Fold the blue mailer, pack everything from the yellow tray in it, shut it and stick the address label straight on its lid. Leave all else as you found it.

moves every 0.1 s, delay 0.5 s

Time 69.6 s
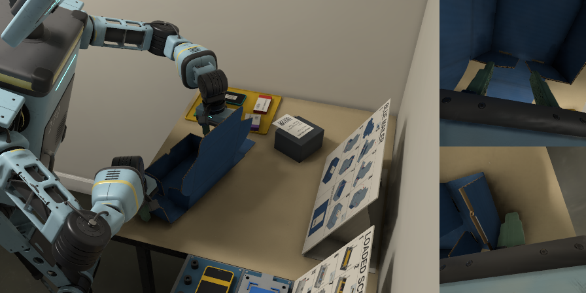C539 R449782509510598514443518420000e433709427 L499765572505600496419506558062e455709639

R507494508513500491500
R506489506514500490500
R506487507514500490500
R508486509513500491500 L498518502502500503489
R510485512512500491500 L498520502501500501500
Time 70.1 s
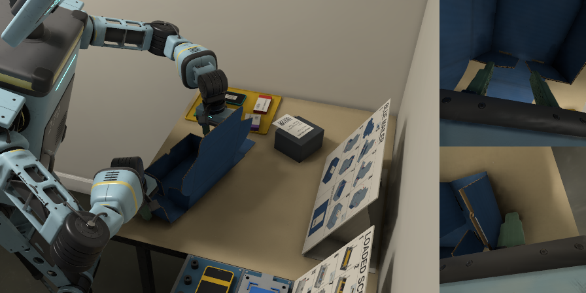C539 R450782510513597519444524421000e432710426 L499765572505600496419506558062e455709639

R512485514512500492500 L499521502499499499500
R513486516511500493500
R514488517508500494500 L499518503501500501500
R515490518506500496500 L499518503502500502500
R514493517
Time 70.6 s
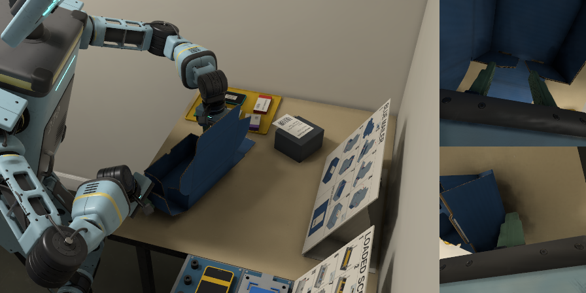C539 R452775514530586542450551430000e422711418 L499766572505600496419506558050e455709639

R510497511
hold
hold
hold
hold
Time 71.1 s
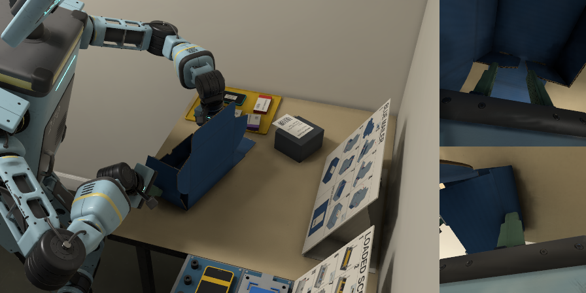C539 R458768522539575554456566439000e421713418 L499766572509599494419511558049e454709641

R503498501500500500510
R504495503500500500528e505496502
R506495506498500501500e512494507
R508498508495500504531
R509499510490500508500
R512501513485501511515 L497519502501500503495
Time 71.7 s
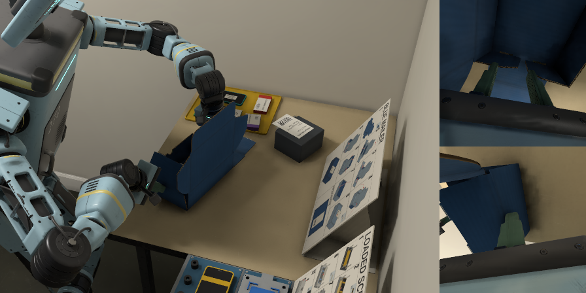C539 R460768524539575554456567439000e423714420 L499766572509599494419511558049e454709641

R514503515482500512500 L497519502500500501500
R514504517482500513507 L496519500499500500500
R514504516482500513500 L494519500499501501500
R514503516484500511500
R515504517487500508500
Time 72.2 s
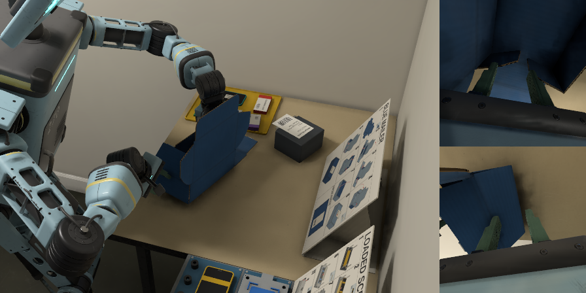C539 R461766526532583546451556433050e430710425 L500766572509599495419511557051e454709641

R515505517490500506506 L493516502
R514508517492501505500
R503501503500500500500 L503503503500500500500 B500500500
R503503503503500498500
R504503506502500499495
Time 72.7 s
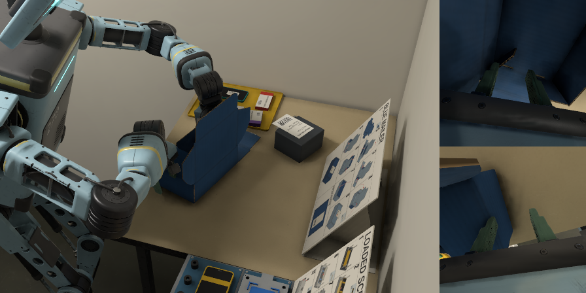C539 R463767528509599514442517420055e447703444 L500767572514599493419516556046e453710643

L501503501500500502500
hold
hold
hold
hold
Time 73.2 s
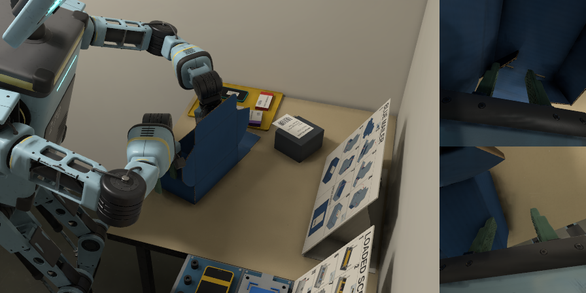C539 R463767528503600504443505418059e450701450 L501767572515599492419517556045e453710643

R502502504
hold
hold
hold
hold
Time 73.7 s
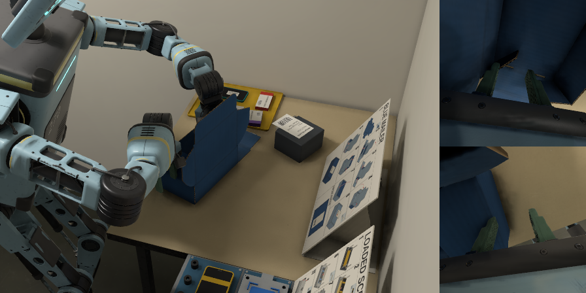C539 R463767528503600505443506418054e450701450 L501767572514599492419516556045e453710643

hold
hold
hold
hold
hold
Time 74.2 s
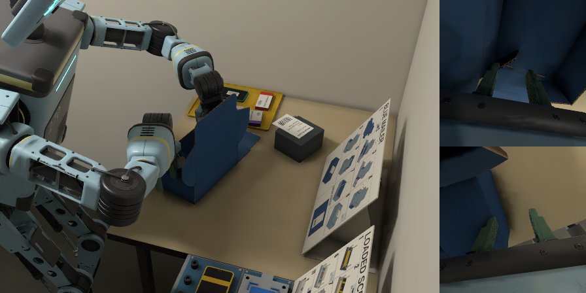C539 R463767528503600505443506418054e450701450 L501767572514599492419516556045e453710643

hold
hold
hold
hold
R501502503 L499501505509501514507
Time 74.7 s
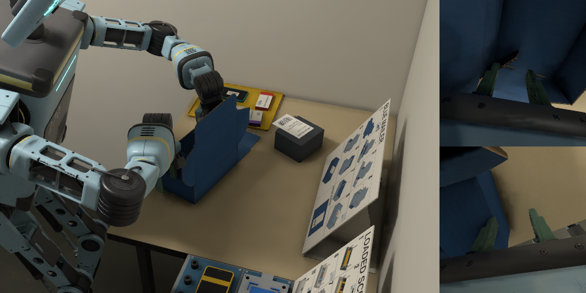C539 R463767528503600505443506418054e450701450 L501767572514599492419516556045e453710643

R500502501 L497497509517501527525
L498495511517501527500
L498498516513500520516
L500502521
R500502502 L502506523503499503500
L502507517
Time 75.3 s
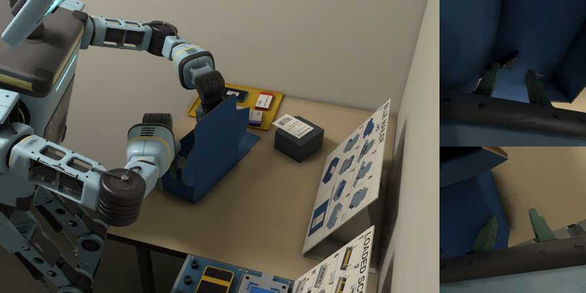C539 R463767528503600505443506418055e450701450 L500767573507600496418508557051e455709640

L500507508501499501500
hold
hold
L500507504500503500500
L500508504498507497497
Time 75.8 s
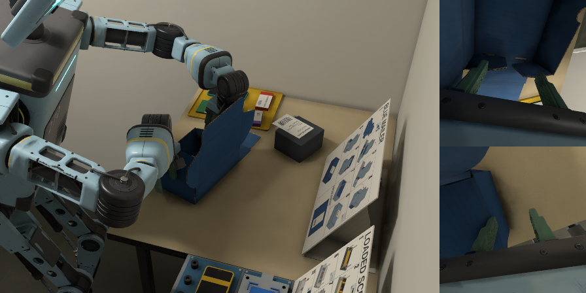C539 R463767527504600506442507419055e450701449 L500763579481597513421477557081e460705630

L499509503497508496500
L499509501497507497492
L500510499497505498500
L501510498497502498491
L502512497496501497500
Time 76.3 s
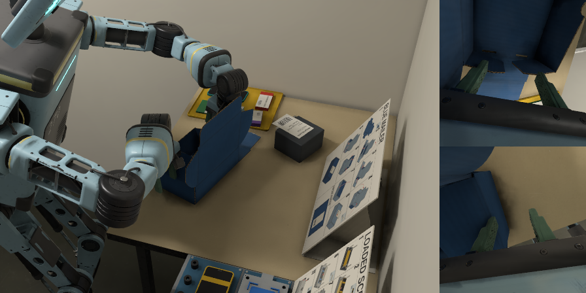C539 R463766527504600506442507419055e450701449 L501763581483598512422479559081e459705632

L501513498496500497500
L501515498497500498500
L500517499498500499500
hold
L499517500
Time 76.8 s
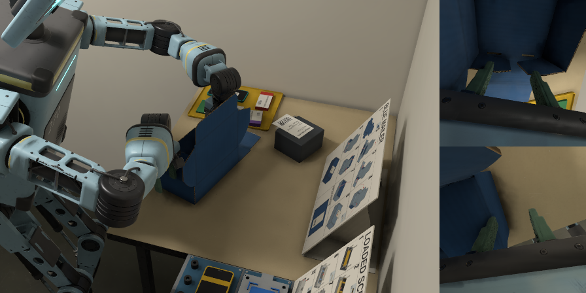C539 R463766527504600506442507419054e450701449 L502765580493600506427491568061e457706637

hold
hold
hold
hold
hold
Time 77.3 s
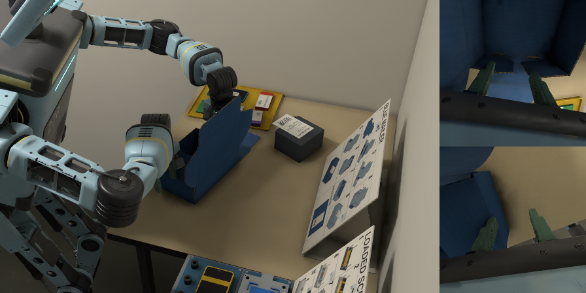C539 R463766527504600506442507419055e450701449 L502766580499600502426498568059e456707639

R499502498507500496500 L500518499496501497494
R497500495514500490495 L501519498493501493500
R501497499521500485500 L499519499495500496500
R508494508526500482500
R512493514525500483500
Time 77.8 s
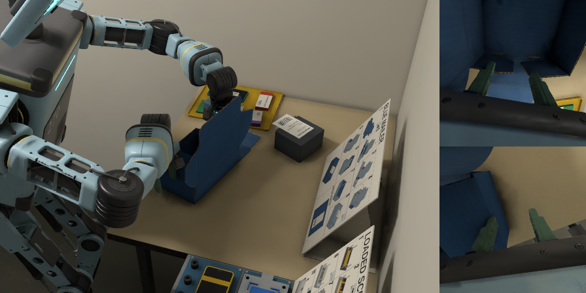C539 R463766527504600506442507419055e450701449 L502766580499600502426498568059e456707639

R514493517519500486504
R514497517508500494500
R515503518498500502506
R516509519488500509500
R518513521481500513506
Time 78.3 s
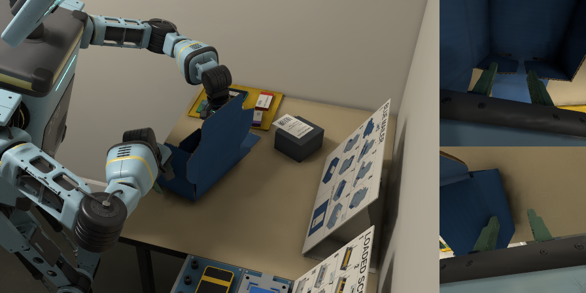C539 R463765528524591534447541426050e440706434 L504766579508599495427510568051e453709644

R505502504499500501500 L505504504499500501500 B500500500
R506502505506500496500 L506504505499500501500
R504508505501501500500
R504502506
R503505506499501501494
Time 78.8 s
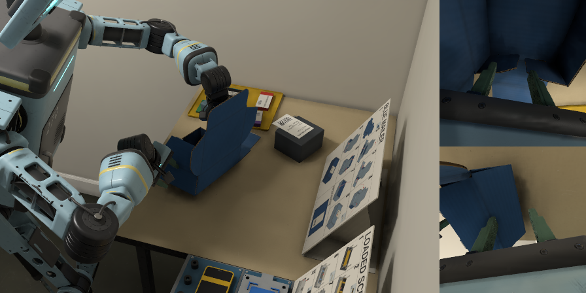C539 R466763532530586542450551430053e439708434 L503766578508600495427509568054e453709643

hold
hold
hold
R499508500498500500508 L499505501500500502500
R496512496 L499506501500500504500
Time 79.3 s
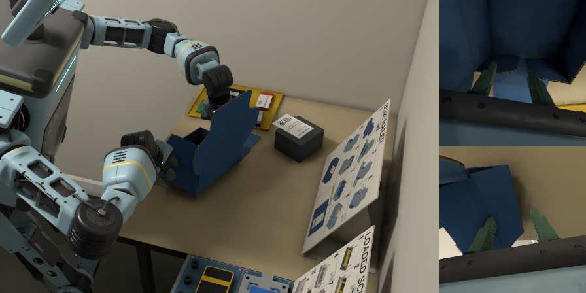C539 R466762531529586541450550430060e439707433 L504766579508600495427509568053e453709643

R496515495497500502500 L498507501501500505500
R495515495496500503500 L497508501502500505500
R495514495495500503500 L497510500503500504500
R494513494495500504500 L497513500503500504500
R489509487495500504500 L497515500
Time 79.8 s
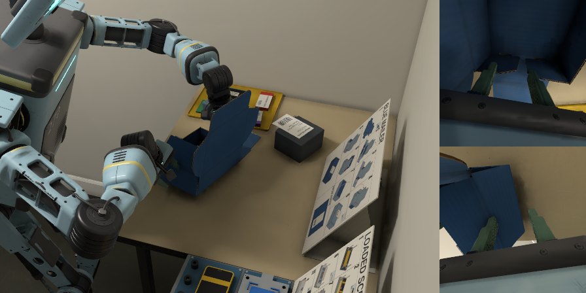C539 R466763531529587541449550430060e439708433 L504766579508600495427509568053e453708643

R484506479496499504500 L498517500502500504500
R480504474497499503500
R481502474
R487494479
R492487485
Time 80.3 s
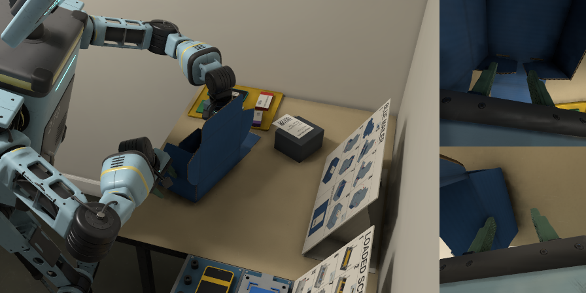C539 R463769527527590535447544428060e437709432 L503766578503600498427504568052e455708641

R497489492
hold
hold
hold
hold
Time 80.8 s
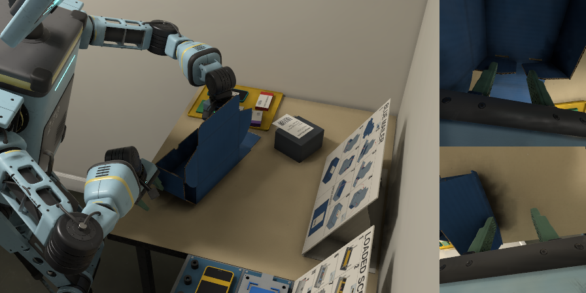C539 R454769516524592532446540426060e430707423 L503766578502600498427502568052e455708640

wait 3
R512497508505499497500 L501518499497500496496
R521495518509498494500 L502519498493500491500
R524496525510499493500e505506508 L501519499495500494500
R523498528510500493500e508508512
R522501527507500495500 L499517500500500503500
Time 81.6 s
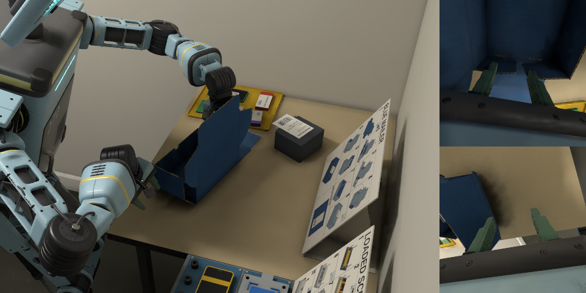C539 R452766514523592532446539426060e428705421 L503766578502600498427502568052e455708640

R520503525
R514502516501500499500
hold
R502501500
hold
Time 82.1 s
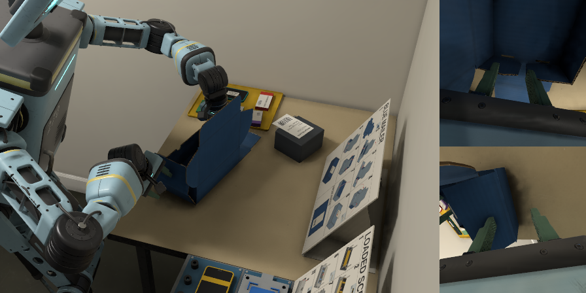C539 R462764525532583545452556432060e430707424 L504767578514599491428516567046e452710645

hold
R508503508497500503500
R513505515493500505500
R515506517488500508500
R512507513485500511500
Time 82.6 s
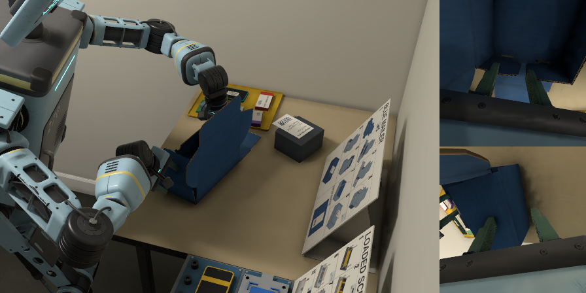C539 R466765530533582547453557433060e434710429 L504767578514599491428516567046e451710645

R509506510483500513500
R507505508481500514500
R506503506483500512500
R504504503487500509500
R502508500488500508500
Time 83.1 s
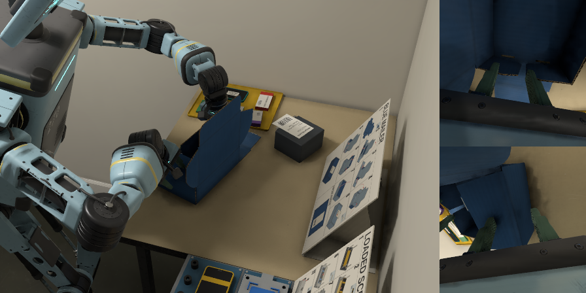C539 R470766536526590536449544426060e442708438 L504767578514599491428516567046e451710645

R501513499489500508490
R500519497493500505500
R498523495498500502483
R498523494
R498520495
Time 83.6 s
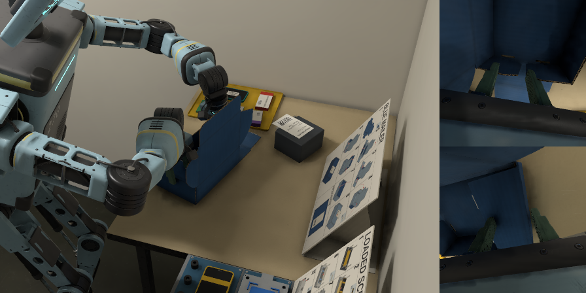C539 R472768539506599508443510418060e452702458 L504767578514599491428517567046e451710645

R497513493
R498505493500500500471
R499502495
hold
hold
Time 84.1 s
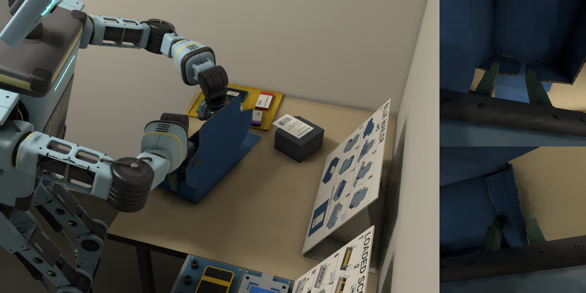C539 R471777537500600500443500418036e453705464 L504767578514599491428516567046e451710645

hold
hold
R502503501501500500497
hold
hold
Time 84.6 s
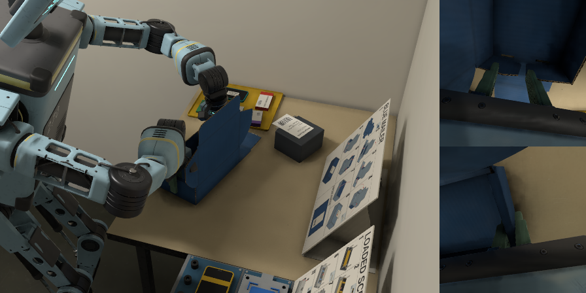C539 R469778534500600500443500418009e452707461 L504767578514599491428516567046e452710645

L498516501
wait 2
R503507501
R503512501
R503516501
R502519501
R502519501
hold
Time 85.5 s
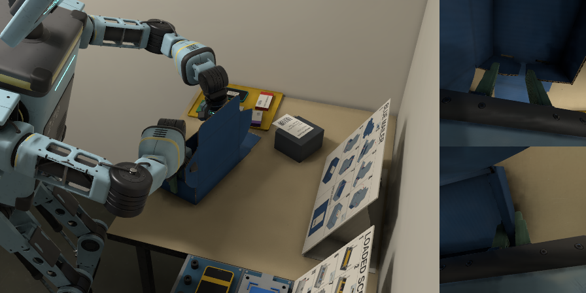C539 R469778534500600500443500418009e452707461 L504767578514599491428516567046e452710645

hold
hold
hold
R502514501 L498504501
R502511501 L499493503501499503500
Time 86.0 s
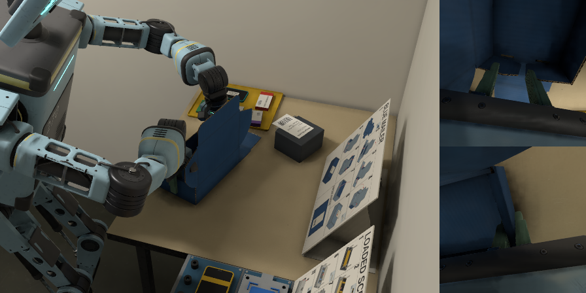C539 R469779534500600499443499418009e452707462 L504767578514599491428516567046e452710645

R502507500 L504482513501494503500
R502504499501501500500 L509475523500488502460
R501503496 L512484524500481503460
R498503492 L513497520500474503460
R496503489 L513503518500471503469
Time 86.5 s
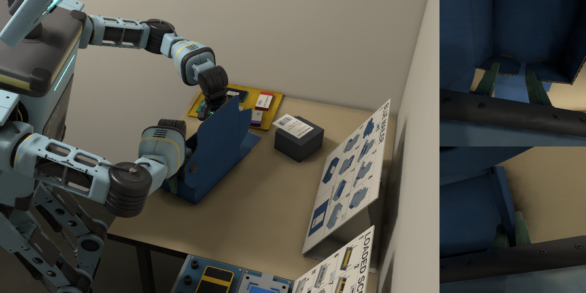C539 R469779534500600499443499418009e452707462 L504767578513599491428516567047e452710645

R496503489 L513504518501470503500
R496503489 L512507518501470503500e502499497
R496503490 L512509517501471503500
R497505493 L512510517500471502500
R499507497 L511513515500471502500
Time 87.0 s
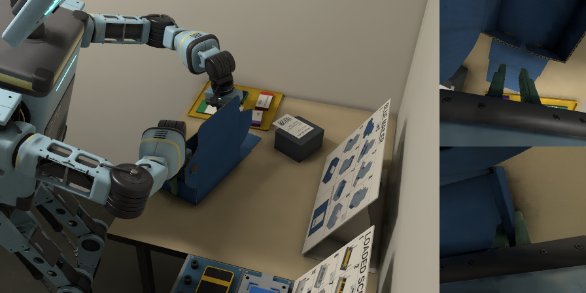C539 R469779533500600500443500418009e452707460 L508759587511599495411512545016e451706648

R499509498 L510515515501470503500
R499511498 L510516513501471503500
L510517513501471503500
L510518514500471503500
L511520514500472502500
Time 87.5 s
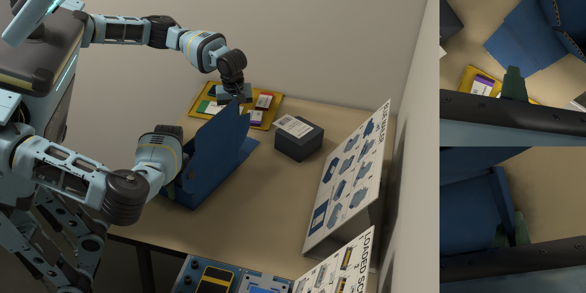C539 R467779528500600500443500418009e450706455 L515762597507600500401507491000e452706647

L511522513501476502500
L508524510501486501500
L505524506500495500500
L502520503
L501514500
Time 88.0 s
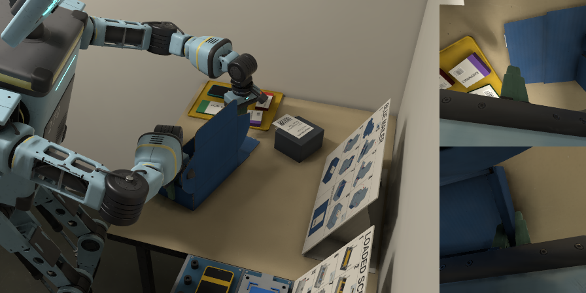C539 R467779528500600500443501418009e450706455 L520770604501600504420503440000e454710641

L501511500
L501510500
L501509500
hold
hold
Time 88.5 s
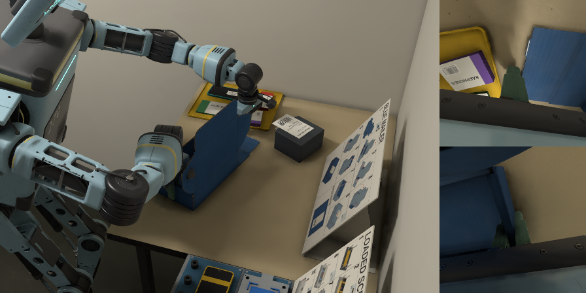C539 R467779528500600500443500418009e450706455 L524781609498600504436502423000e454714636

L500507497
L498506494501501500500
L496505490e500500501
L495504488498501500500
L496502490491501493500
L498498495483501485500
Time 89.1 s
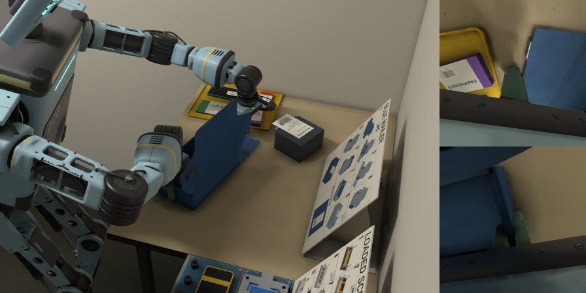C539 R467779528501600501443501418009e450706455 L524783609499600504436502423000e454715635

L499493495477500481500
L498488494477497481500
L496483493483489488500
L494480492490483500500
L493480490498490514500
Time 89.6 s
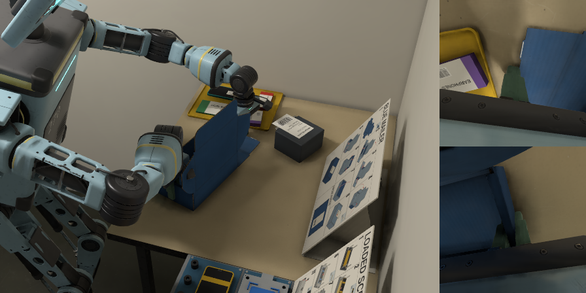C539 R467779528500600500443500418009e450707455 L523783607507600497436502423000e452715640

L491483487503500524500
L490492482505508526500
L488505479504512523500
L486522478502511518500
L486533479499507513500
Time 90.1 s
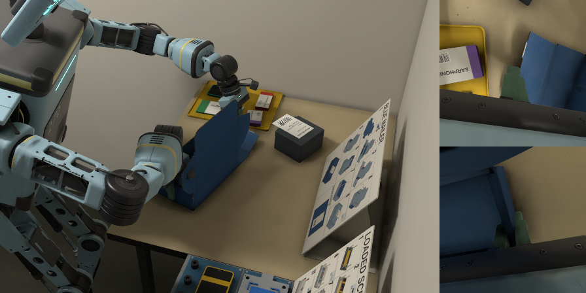C539 R467779528500600500443500418009e450706455 L521775605528592474450491414000e438719658

L490528485495503509500
L491524487492502508500
L499497495490500507500
L498485495489500508500
L497480494490500507500
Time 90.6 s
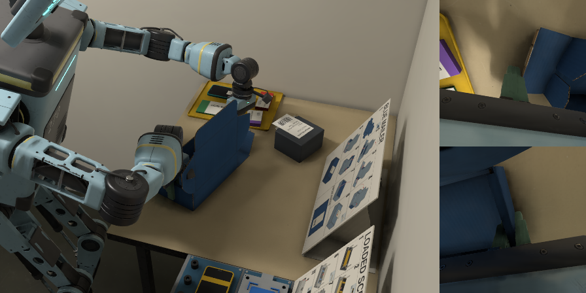C539 R467779528500600500443500418009e450706455 L516775598489597479445477420000e451715641

L496480492492500506500
L494480490493500505500e501495505
L491481486493500505500e499497506
L488484482493500505500
L487486480492500506500
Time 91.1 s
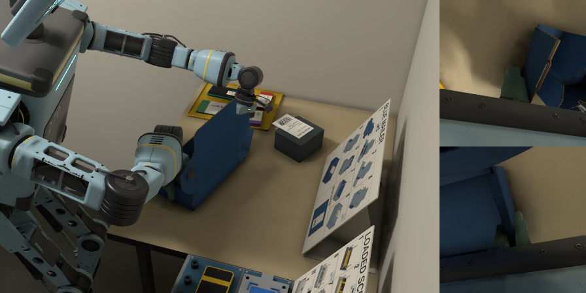C539 R467779528500600500443500418009e450707455 L512778593474590464448456427000e453718634

L491493487494500505500
hold
L500501499
hold
L501501500500500500540
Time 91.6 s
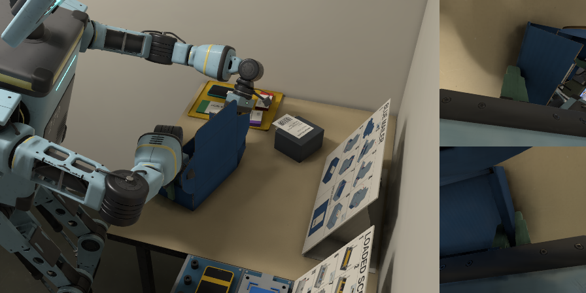C539 R467779528500600500443500418009e450707455 L508767586466581453453442434000e453716636

L501501500500500500540
L501501500500500500540
L500501500500500500540
L501501500500500500526
hold
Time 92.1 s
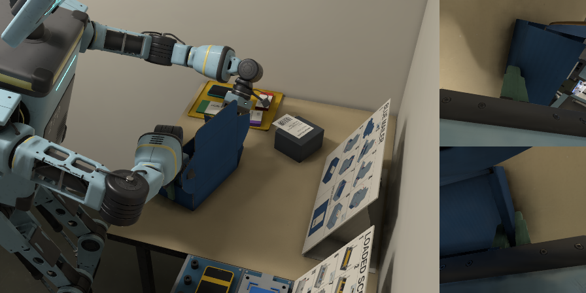C539 R467779528500600500443500418009e450707455 L506766584464578450455438436000e453717636

L500500498
L494498490502500499500
L490496483504500497500
L492497486504500498500
hold
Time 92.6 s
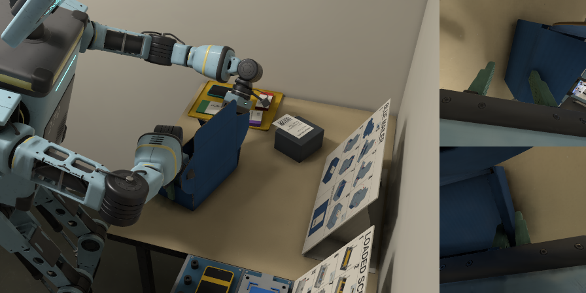C539 R467779528500600500443500418009e450707455 L506766584464579450455438436059e453717636

L501501500500500500500
L501501500
hold
L500501498
L495502490503500498500
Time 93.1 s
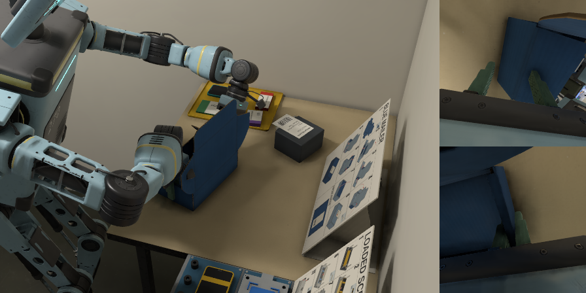C539 R467779528500600500443500418009e450707455 L503764579466582453453443433059e452718638

L490504482507500495500
L489506481512500492503
L491507485515500490503
L493506488518500488500
L495505491519500487500
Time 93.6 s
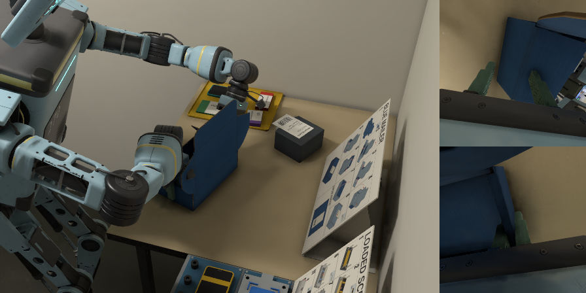C539 R467779528500600500443500418009e450707455 L502764578467582453453443433059e452718638

L497504494516500489500
L499505497513500491500
L501508500512500492500
L501513501511500493488e504498493
L503519503507500496500
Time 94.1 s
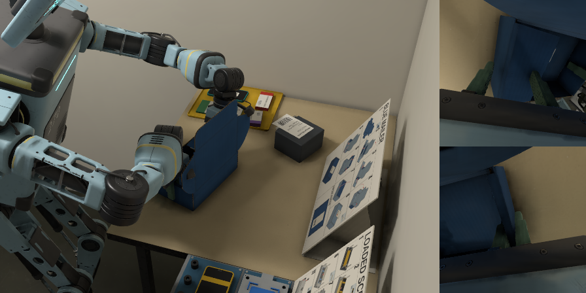C539 R467779528500600500443500418009e450707455 L497766570483596476445471422062e452718638

L504524505502501499485
L505523507
L503520505
L505512506
L506505507500499500471
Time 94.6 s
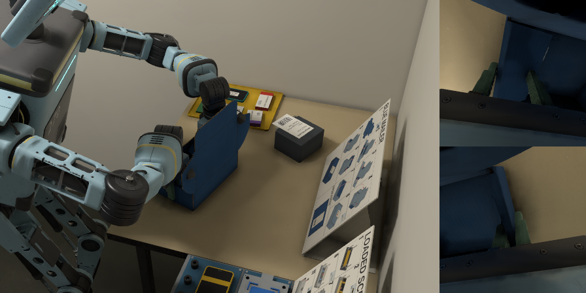C539 R467779528500600500443500418009e450707455 L497770570499600499443499418050e454717634

L505501505
L504500505501500499500
hold
L500502498
hold
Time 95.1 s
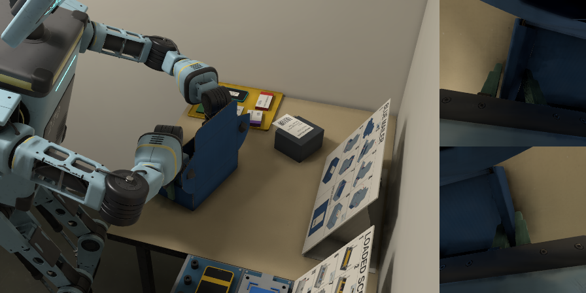C539 R467779528500600500443500418009e450707455 L498779572499600499442499419029e453719634

L500502498499500501497
hold
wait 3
L500506498
L500511498
L500515498
